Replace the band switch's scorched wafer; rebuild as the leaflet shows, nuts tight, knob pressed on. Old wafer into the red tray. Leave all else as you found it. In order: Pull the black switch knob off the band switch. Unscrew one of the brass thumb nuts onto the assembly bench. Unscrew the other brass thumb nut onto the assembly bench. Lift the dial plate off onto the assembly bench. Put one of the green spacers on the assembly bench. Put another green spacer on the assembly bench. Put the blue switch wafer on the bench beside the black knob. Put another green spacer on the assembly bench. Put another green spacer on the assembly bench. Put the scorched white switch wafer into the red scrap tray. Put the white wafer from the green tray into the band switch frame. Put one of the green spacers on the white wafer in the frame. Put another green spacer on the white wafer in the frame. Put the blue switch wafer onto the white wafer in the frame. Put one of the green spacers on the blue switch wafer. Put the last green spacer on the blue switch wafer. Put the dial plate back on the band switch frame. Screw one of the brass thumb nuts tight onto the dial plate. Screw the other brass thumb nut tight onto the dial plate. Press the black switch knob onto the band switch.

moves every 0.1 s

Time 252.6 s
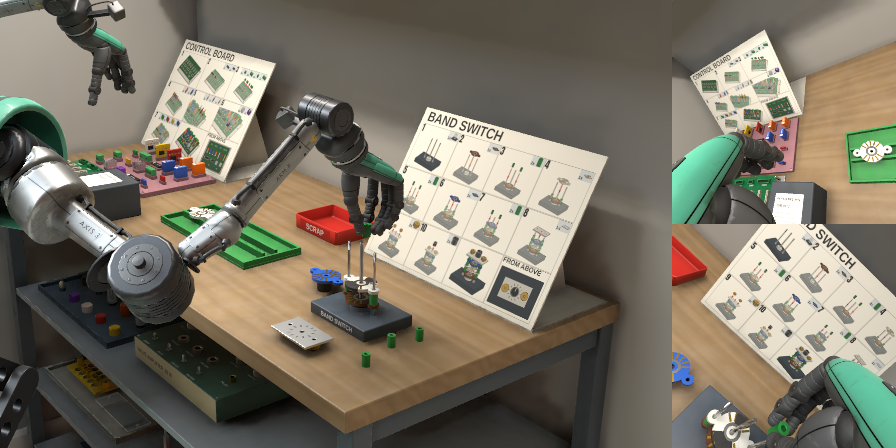C519 R514623599500600501571500570004t515536624i522555626m504555626r487549622l472551609e440621542 L394594702500600501461501408096t515512623i521394624m504394625r487393622l472396602e302567693

R528501449499506499500t501509497i499493497m501497498
R527508451499506499500t501510497m501496498
R523519456499506499500t501511496i499492497e495501494
R516535469500505500500
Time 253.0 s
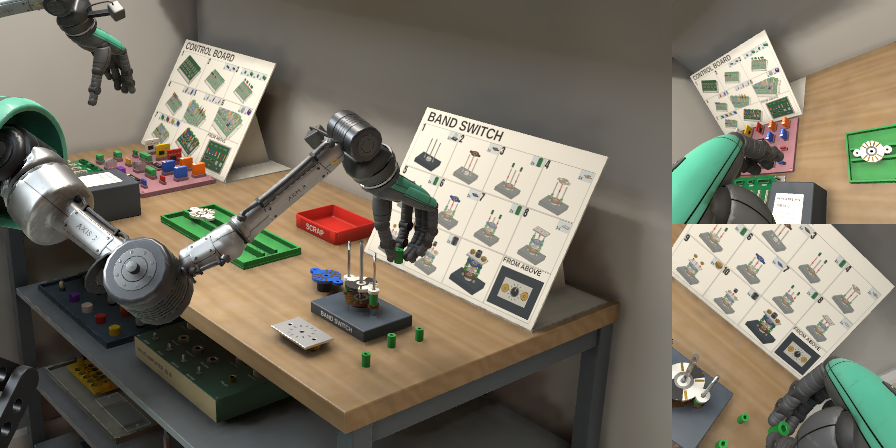C519 R525627579500600500577500564004t515536624i522555626m504555625r487549622l472551609e439621540 L394594702500600501461501408096t515512623i521394624m504394625r487393622l472396602e302567693

R508549483500503500500
R503555494500502499500t501509498i499493498
R501553499499502499500t500508498i499494498m500497499
R499545501t500507498
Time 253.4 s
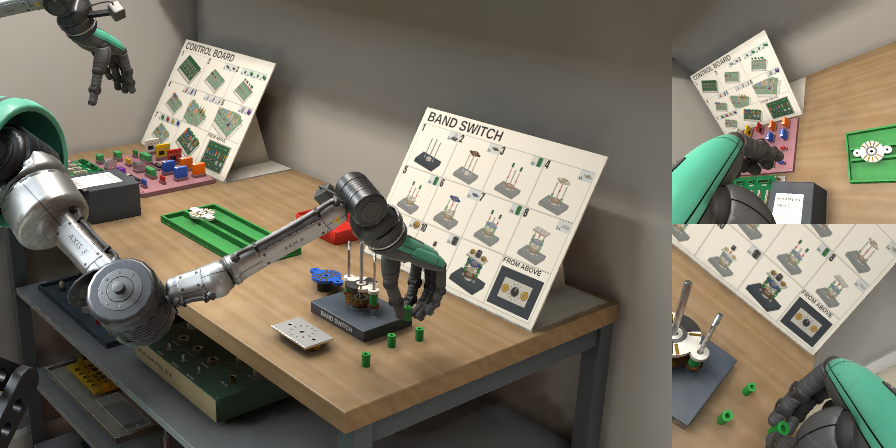C519 R527648575500600500579500561004t515536624i522555626m504555626r487549622l472551609e433629539 L395594702500600501461501408096t515512623i521394624m504394625r487393622l472396602e302567693

R499536501t501509497i499493497
R500525500t501508498i499494498
R500517500
R500508500e497500498
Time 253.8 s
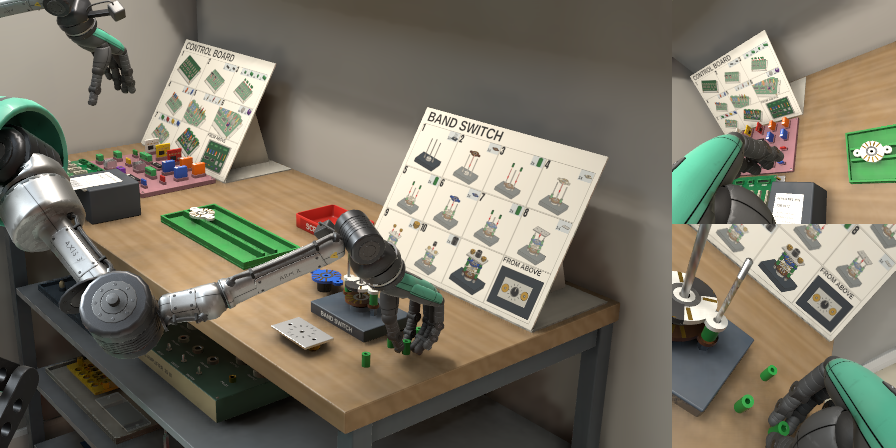C519 R527659575500600500579500561004t516536624i521555626m504555626r487549622l472551609e430633539 L395594702500600501461501408096t515512623i521394624m504394625r487393622l472396602e302567693

hold
hold
hold
hold
R500500500
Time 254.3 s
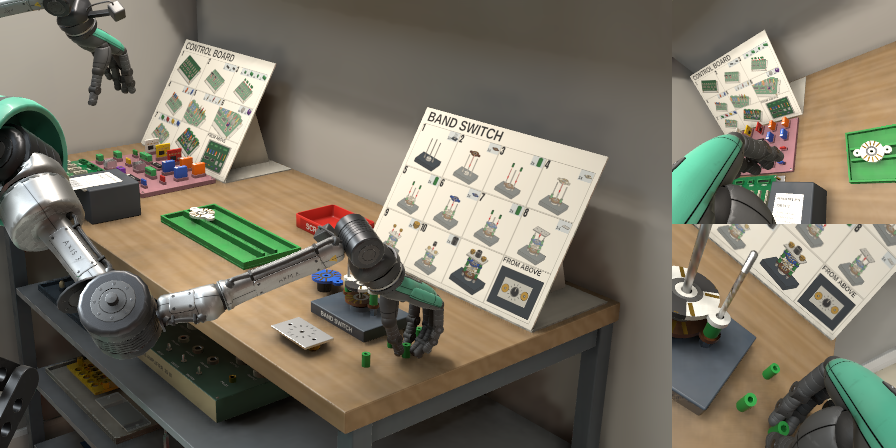C519 R527661575500600499579500561004t516536624i521555626m504555626r487549622l472551609e430632539 L395594702500600501461501408096t515512623i521394624m504394625r487393622l472396602e302567693

R500501500
hold
R499502500
hold
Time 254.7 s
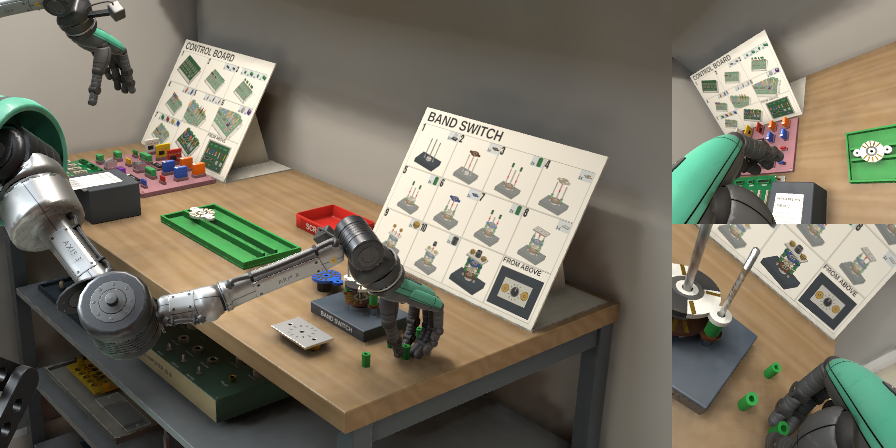C519 R527662575500600500579500561004t516536624i521555626m504555626r487549622l472551609e430632539 L395594702500600501461501408096t515512623i521394624m504394625r487393622l472396602e302567693

R500502500
hold
R500500500
Rt500509497i500493497
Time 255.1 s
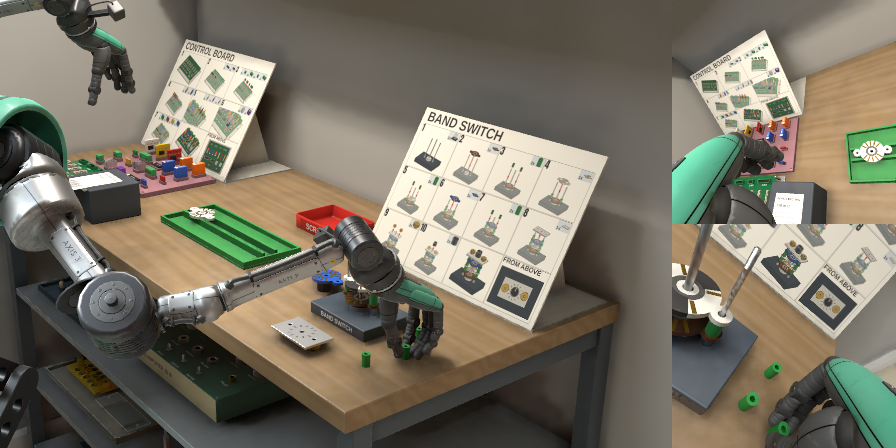C519 R527662575500600500579500561004t516536624i521555626m504555626r487549622l472551609e430632539 L394594702500600501461501408096t515512623i521394624m504394625r487393622l472396602e302567693

hold
hold
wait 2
Rt500508497i499494498
Rt500504499i499497499m500499499
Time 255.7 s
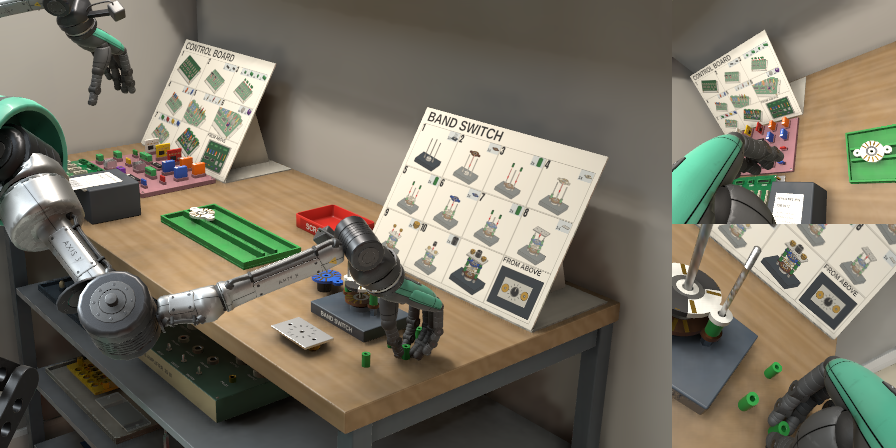C519 R527662575500600500579500561004t515536624i522555626m504555626r487549622l472551609e430632539 L394594702500600501461501408096t515512623i521394624m504394625r487393622l472396602e302567693

Rt500499500i500501500m500501500
R500499500r500501500l500501500
Rt500498500i500502500m500502500r500502500l500502500
Rt500498500i500502500m500503500r500504500l500504500
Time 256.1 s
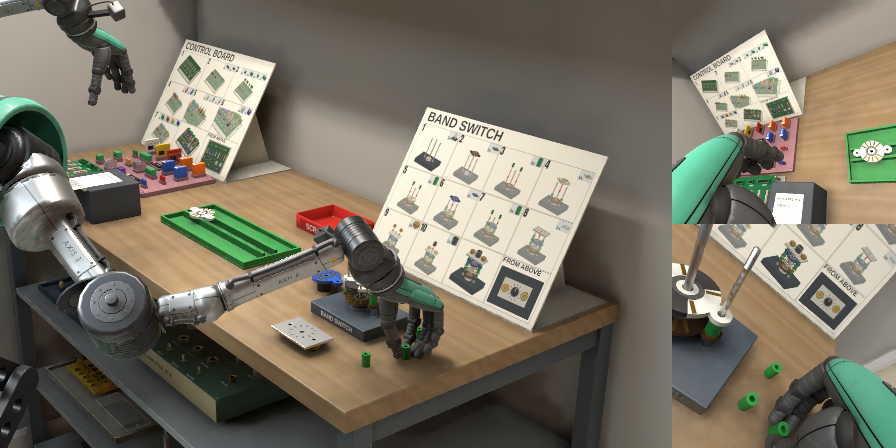C519 R527662575500600499579500561008t515534624i522557626m504557626r487550622l472552609e430632539 L395594702500600501461501408096t515512623i521394624m504394625r487393622l472396602e302567693

Rt500496500i500504500m500504500r500505500l500505500
Ri500505500m500505500r500509500l500509500
Rt500499500r500509500
Ri499502500r500508500l500507500
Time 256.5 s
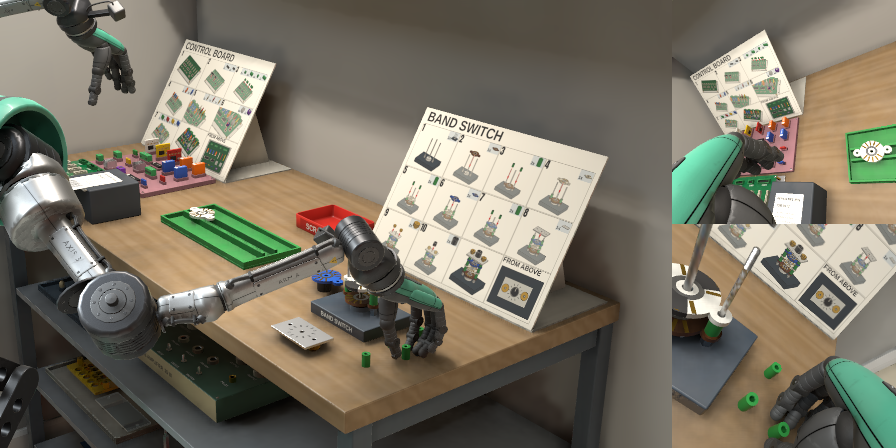C519 R527661575500600499579500561016t515531624i522562626m504562626r487559621l472561609e430632539 L395594702500600501461501408096t515512623i521394624m504394625r487393622l472396602e302567693

Rr500504500
R500492500t500495500i499505500m500505500r500507500l501508500
R500482500t500489500i500511500m500511500r500512500l500512501
R500470500t500484500i500516500m500515500r500512500l500515501
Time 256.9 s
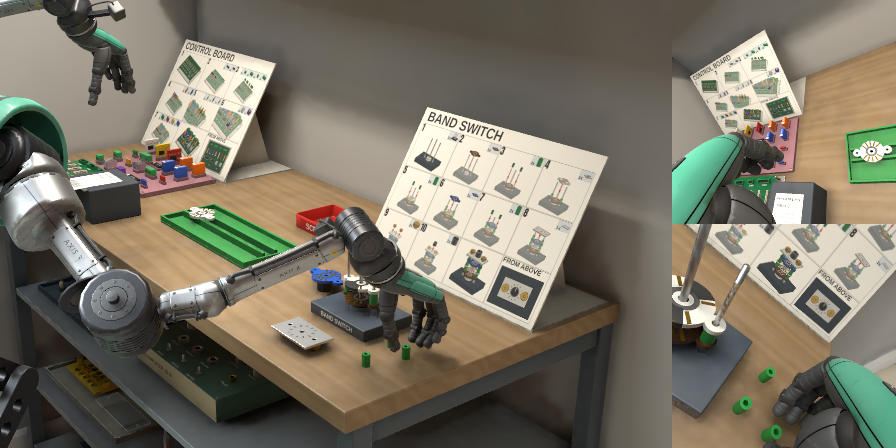C519 R527658575500600500579500561024t515527625i521566626m504567626r487567622l472569609e431631539 L395594702500600501461501408096t515512623i521394624m504394625r487393622l472396602e302567693

R499461500t500482500i500518500m500517500r500514500l500515500
R499452501t500486500i500514500m500514500r500514500l501512500
R499445502
R494446514
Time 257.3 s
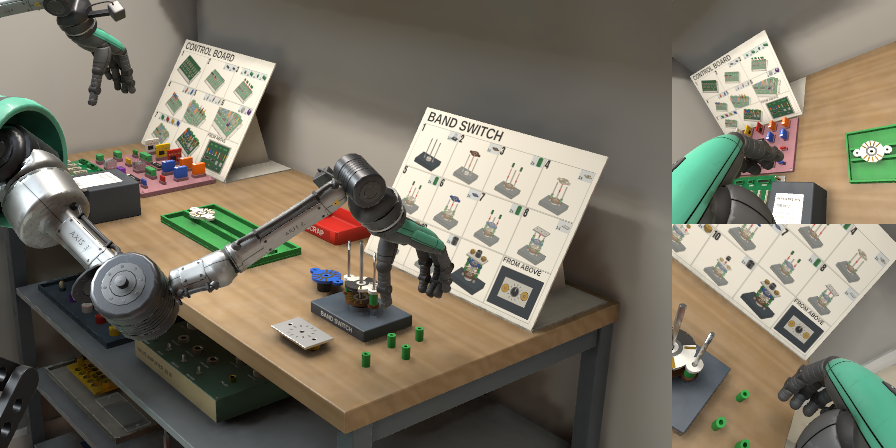C519 R527639575501600500580500561060t515510625i521584626m504585626r487584622l473586610e435626539 L395594702500600501461501408096t515512623i521394624m504394625r487393622l472396602e302567693

R486454529l500502500
R480468542e508490503
R476483550501500501500e505494502
R475492551e504497503
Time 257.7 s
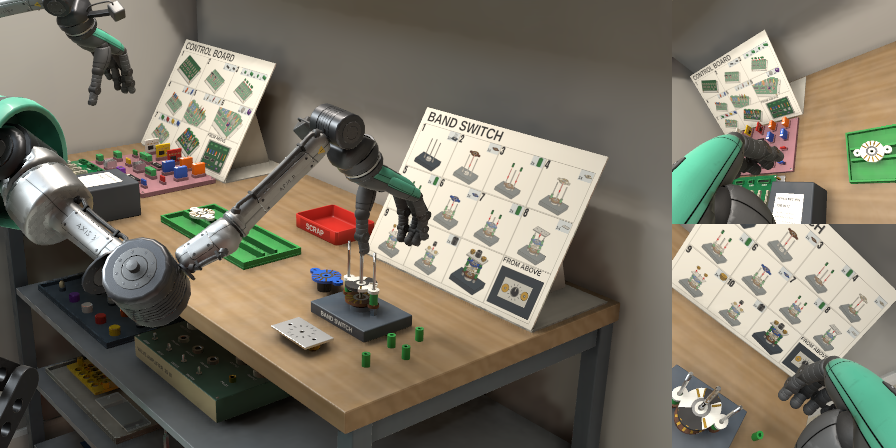C519 R519625591500600500580500561062t515508625i521585626m504586626r487586622l472588610e439621541 L394594702500600501461501408096t515512623i521394624m504394625r487393622l472396602e302567693

R477495548e505496504
R483500535
R490507521
R495508508
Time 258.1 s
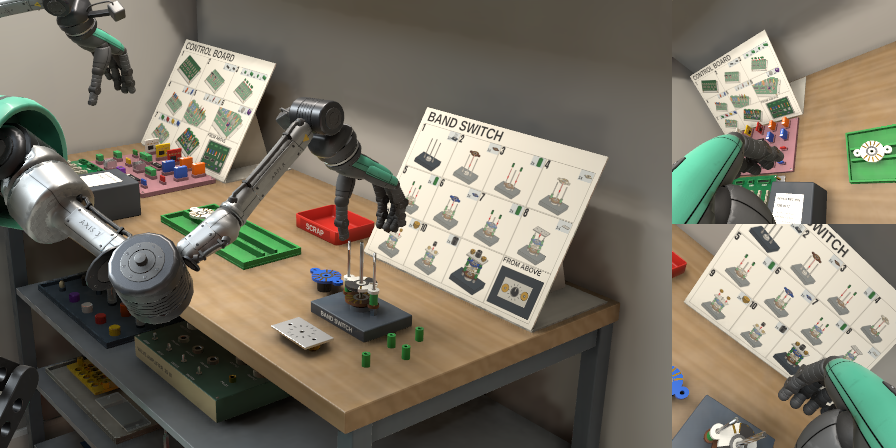C519 R512626607500600500580500560062t515508625i521585626m504586626r487586622l473588610e440620542 L394594702500600501461501408096t515512623i521394624m504394625r487393622l472396602e302567693

R498504502
R500501500
hold
hold
R500506500
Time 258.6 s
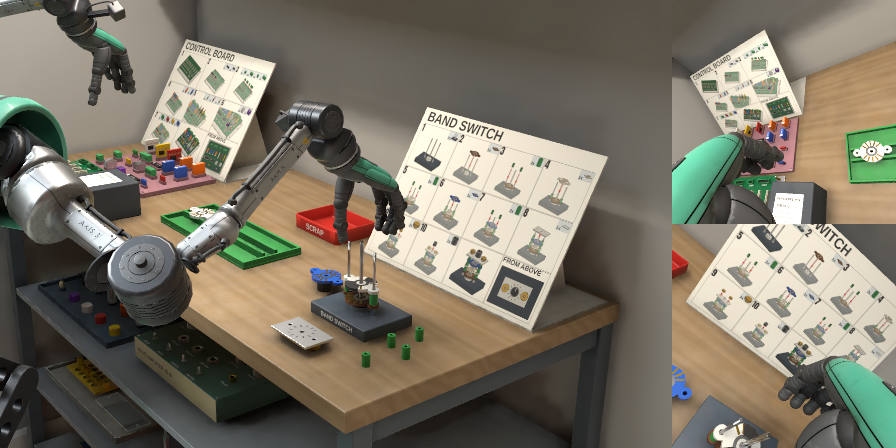C519 R512626607500600501580500560062t515508625i521585626m504586626r487586622l473588610e440621542 L395594702500600501461501408096t515512623i521394624m504394625r487393622l472396602e302567693

R499515500
R499525500
R500531500
R500534500
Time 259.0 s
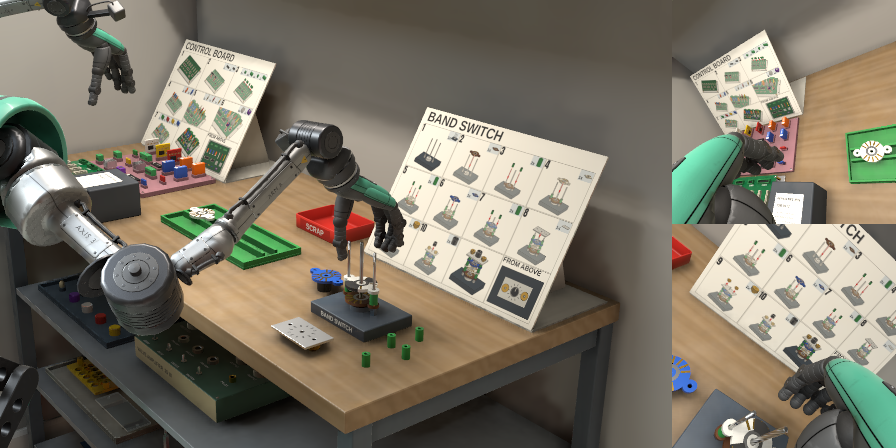C519 R512635607500600500580500561062t515508625i521585626m504586626r487586622l473588610e437624540 L394594702500600501461501408096t515512623i521394624m504394625r487393622l472396602e302567693

R499533499
R499527499
R499519500e495502496
R500511500
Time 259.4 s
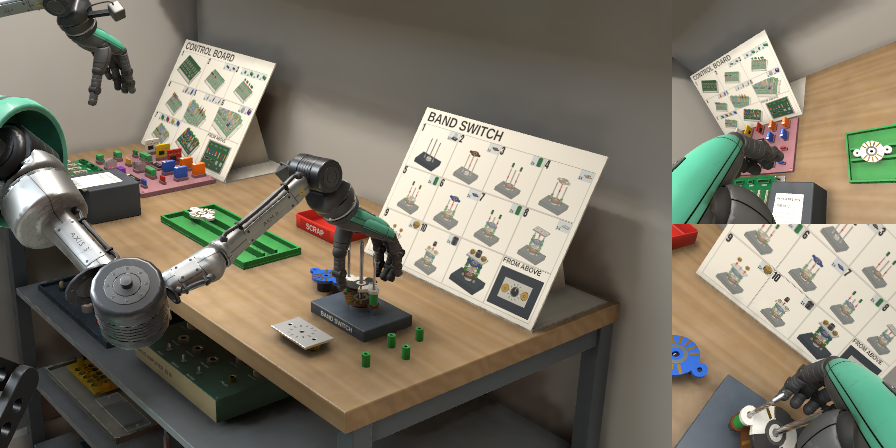C519 R512646607500600500580500561062t515508625i521585626m504586626r487586622l473588610e433628539 L395594702500600501461501408096t515512623i521394624m504394625r487393622l472396602e302567693

hold
hold
Rt500501500m500499500r500499500l500501500
Rt500506500i500495500m500493500r500493500l500495500
Rt500512500i500490500m500488500r500488500l500490500
